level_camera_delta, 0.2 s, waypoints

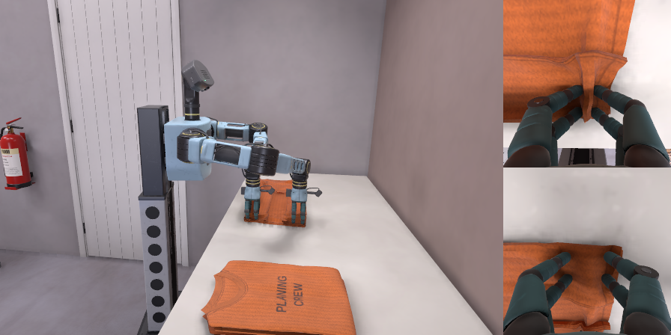R 201 526 1239, 0 100 0, -13 0 -99, 45, tips 18 -30 132, 19 31 132, -19 30 131, -19 -31 131. L 11 528 1263, 0 100 0, -13 0 -99, 12, tips 18 15 130, 19 -13 129, -19 -13 129, -19 13 129. Base. Camera 544, 0 24 97, 100 -1 0

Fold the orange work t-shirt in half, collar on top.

R500504499500500501455t500522492i500467488m500468488r500534488 L501503500500500500514t500508502i500491502m500492502r500509502 B500500500
